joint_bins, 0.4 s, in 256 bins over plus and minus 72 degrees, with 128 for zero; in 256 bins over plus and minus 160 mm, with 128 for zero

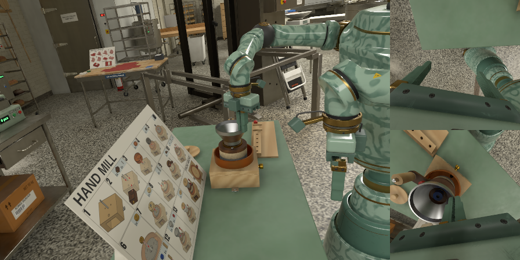R joints 105 8 -104 80 -108 96 -3, 490 -1 208, 1 -1 -100, -70 72 -1, 3. L joints 116 79 -111 133 126 -106 64, 335 331 219, 0 0 -100, -39 -92 0, 108. Torso joints 378. Base. Camera 582 825 598, 8 -91 -41, -99 -2 -14

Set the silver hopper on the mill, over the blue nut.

127 128 127 128 127 127 129 1 128 128 128 128 128 128 128 251 128 128 128 128
